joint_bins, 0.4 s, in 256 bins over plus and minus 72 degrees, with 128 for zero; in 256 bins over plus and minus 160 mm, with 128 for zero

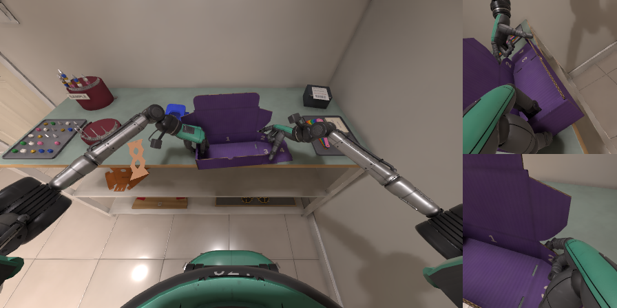R joints 37 45 -42 91 75 -46 25, 541 -135 826, -15 59 -79, 99 15 -7, 92, tips 14 -28 116, 22 115 119, 6 43 75, -10 40 66, -22 40 58. L joints 49 39 -49 82 89 -68 -63, 513 127 812, 3 -6 -100, -8 99 -6, 5, tips 16 -31 125, 24 -51 126, 6 -52 124, -10 -43 53, -22 -42 51. Torso joints 257. Base. Head 0 46. Camera 122 -1 1303, 61 0 -79, 0 -100 0

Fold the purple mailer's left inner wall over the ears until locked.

128 128 128 128 128 128 128 242 128 127 128 128 128 128 128 128 128 128 128 128 128 128 128 128 128 128 127 128 128 127 0 128 128 128 128 128 128 128 128 128 128 128 128 128 128 128 128 128 128 128 128 128
